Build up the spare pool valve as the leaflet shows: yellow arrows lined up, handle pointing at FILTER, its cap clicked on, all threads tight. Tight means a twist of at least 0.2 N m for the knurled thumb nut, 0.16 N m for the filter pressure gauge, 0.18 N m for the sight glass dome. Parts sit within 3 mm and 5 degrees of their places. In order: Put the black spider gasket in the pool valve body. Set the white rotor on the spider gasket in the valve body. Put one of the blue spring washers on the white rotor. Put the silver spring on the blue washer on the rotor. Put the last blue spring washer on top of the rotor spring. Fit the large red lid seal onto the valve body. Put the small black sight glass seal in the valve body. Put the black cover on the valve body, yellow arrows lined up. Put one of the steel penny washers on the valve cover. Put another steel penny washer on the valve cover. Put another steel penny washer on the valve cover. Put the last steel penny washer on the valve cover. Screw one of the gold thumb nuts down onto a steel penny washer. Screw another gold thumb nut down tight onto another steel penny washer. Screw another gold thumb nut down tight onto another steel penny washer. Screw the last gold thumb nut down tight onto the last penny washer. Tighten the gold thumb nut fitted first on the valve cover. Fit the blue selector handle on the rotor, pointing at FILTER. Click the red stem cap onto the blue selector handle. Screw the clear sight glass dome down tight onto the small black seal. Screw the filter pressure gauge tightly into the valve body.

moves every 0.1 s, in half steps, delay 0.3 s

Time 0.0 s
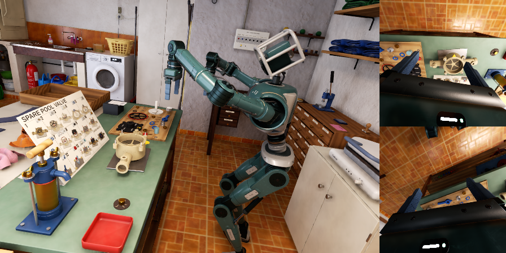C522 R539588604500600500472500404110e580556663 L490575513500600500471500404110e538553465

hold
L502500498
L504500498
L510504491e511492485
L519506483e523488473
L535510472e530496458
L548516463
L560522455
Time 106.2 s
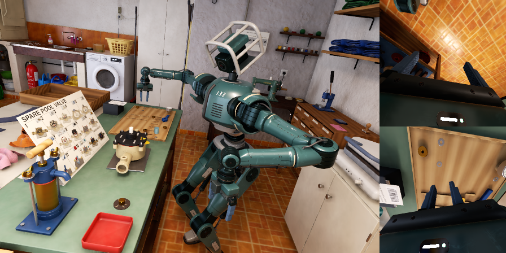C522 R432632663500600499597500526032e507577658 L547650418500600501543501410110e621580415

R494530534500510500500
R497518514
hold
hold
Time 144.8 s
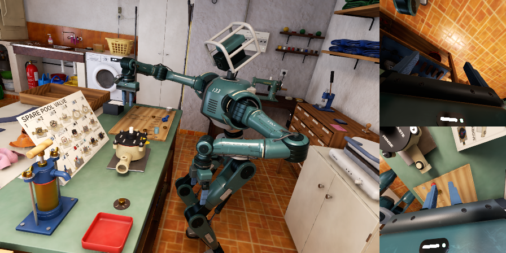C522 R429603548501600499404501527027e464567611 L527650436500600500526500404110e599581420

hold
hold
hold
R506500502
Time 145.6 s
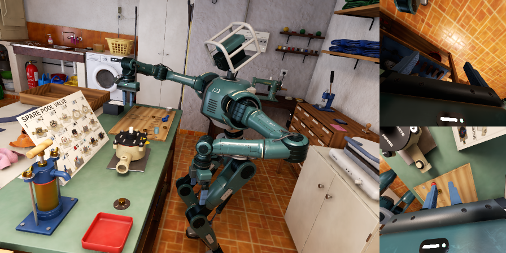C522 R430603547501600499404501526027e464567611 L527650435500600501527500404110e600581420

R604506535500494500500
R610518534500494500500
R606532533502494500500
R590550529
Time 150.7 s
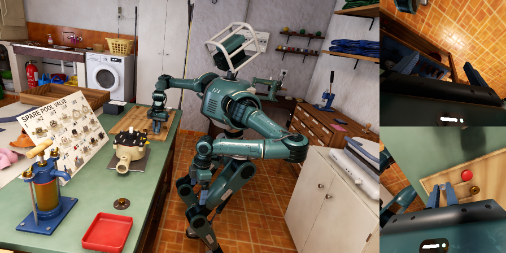C522 R468642558499600500402499519016e470586634 L527650436500600500527500404110e600581420

R486426417
R485440397
R484458387
R484476383500502500500e494474380
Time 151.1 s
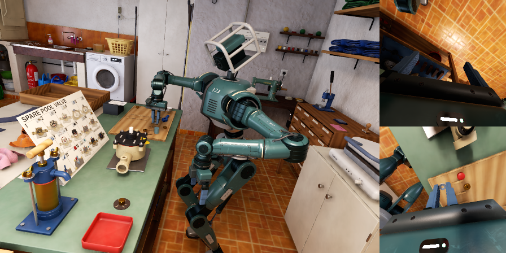C522 R466625550499600499402500519016e466578627 L527650436500600500527500404110e600581420

R482490387
R483498401
R488502423
R491502450
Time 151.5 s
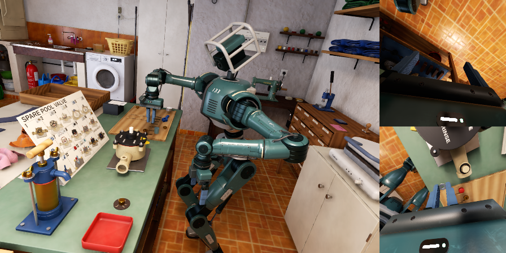C522 R463617526500600500402500520016e463572603 L527650435500600500527500404110e600581420

R493502474
hold
hold
R500500500
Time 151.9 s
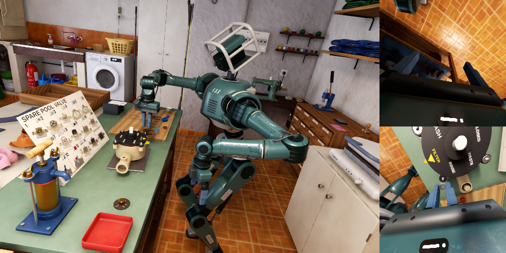C522 R461616512501600500402501520016e465571587 L527650435500600500527500404110e600581420

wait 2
R500504500
R500508500
R500516498
R500522498
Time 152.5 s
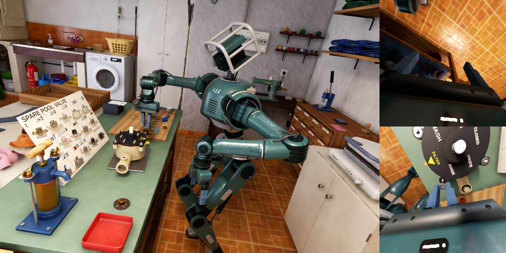C522 R460616511500600500402500520016e465571586 L527650435500600501527500404110e600581420

R500522498
R500518498
R500520498
R500522500
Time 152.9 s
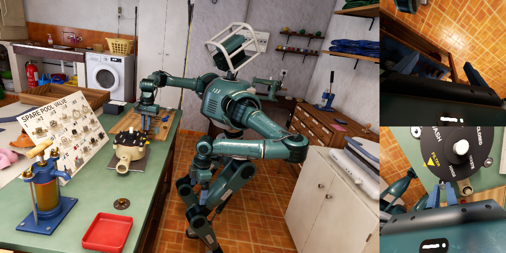C522 R460620511500600500402500520016e465572586 L527650435500600501527500404110e600581420

R500518500
R500512502
R500510502
R500506500
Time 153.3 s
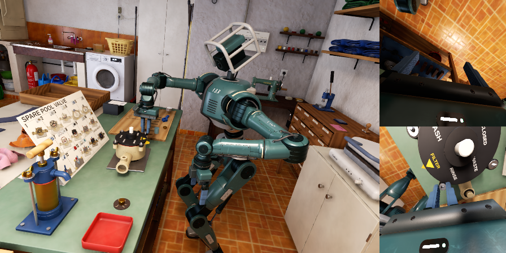C522 R460624510500600500402500520017e465574585 L527650435500600501527500404110e600581420

hold
R500500498
R500500498500498500511
hold
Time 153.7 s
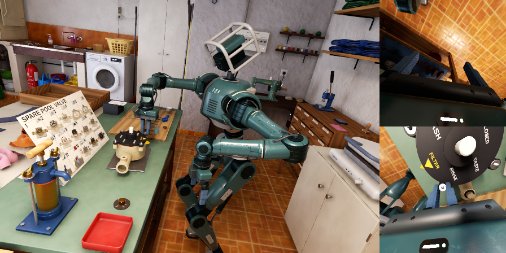C522 R460625511500600500402500520016e464575586 L527650436500600500527500404110e600581420

hold
hold
hold
hold
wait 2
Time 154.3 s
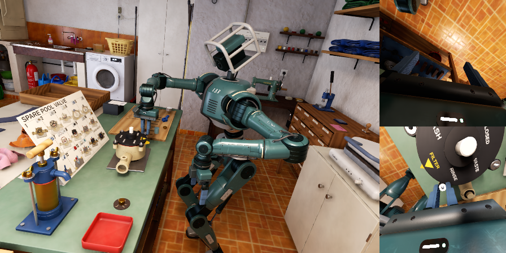C522 R460625511500600500402500519016e464575585 L527650436500600500527500404110e600581420

hold
R500494500
R500486500
R500474500
R500468502
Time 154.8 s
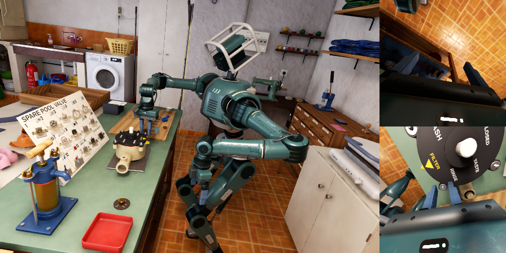C522 R460625511500600500402500519027e464575585 L527650435500600501527500404110e600581420

R498474506
R495486514500498500500
R490496537500494500500
R483498561500490500500
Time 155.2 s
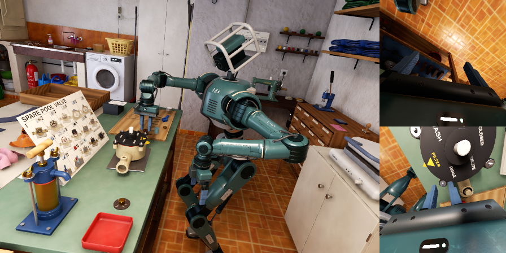C522 R460620511500600500402500519027e465573585 L527650435500600501527500404110e600581420

R476500585500488500500
R473500602500484498500
R470500610500482498500
R468500614500482500503
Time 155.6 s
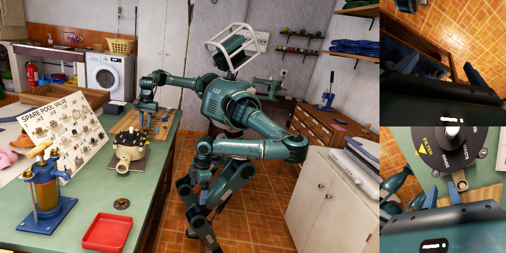C522 R458619520500600500401500514027e463572593 L527650435500600501527501404110e600581420

R470500612500482500500
R470500612502482500500
R470500612502484500500
R468500614500484500500
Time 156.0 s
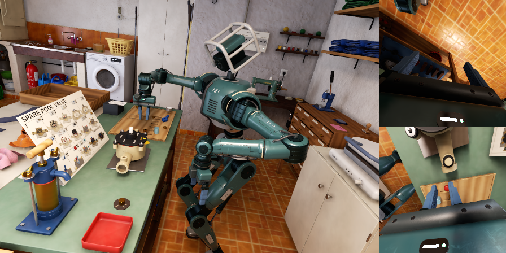C522 R451619544500600499400500501027e464574615 L527650436500600501527501404110e600581420

R468500614500482500500
R468500614502482500500
R468500612502482500500
R468500614500482500500e550498570
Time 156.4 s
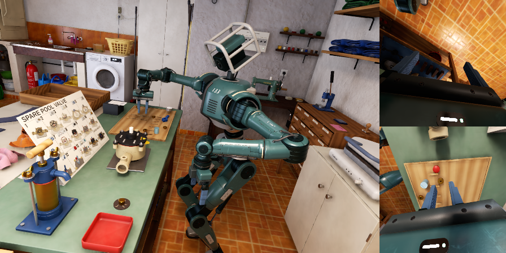C522 R445619568500600499401500489030e470575635 L527650435500600501527501404110e600581420

R468502612500482500500e549494562
R468502614502482500503
R470508612502482500500
R468516612502482500500
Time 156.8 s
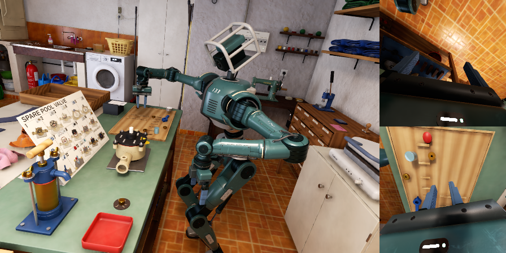C522 R439619592500600499403500476030e480576651 L527650435500600501527501404110e600581420

R468526612500482502500
R468532614500482502500
R468536614502482500500
R468536614502482500500
